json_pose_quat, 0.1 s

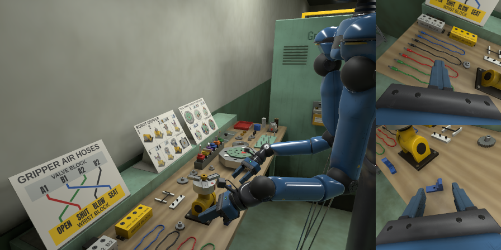R 461 -115 875, 64 51 -57, 62 -78 0, 60. L 539 405 999, 82 5 -57, 5 -100 0, 0. Base. Camera 388 1111 1542, 26 -92 -29, -97 -26 -3
{"right": {"position": [0.461, -0.115, 0.875], "rotation": [0.150, -0.838, -0.292, -0.437], "gripper": 0.060}, "left": {"position": [0.539, 0.405, 0.999], "rotation": [0.014, -0.887, -0.023, -0.461], "gripper": 0.000}, "base": [0.000, 0.000, 0.000]}

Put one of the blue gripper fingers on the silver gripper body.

{"right": {"position": [0.469, -0.108, 0.865], "rotation": [0.150, -0.838, -0.292, -0.436], "gripper": 0.038}}
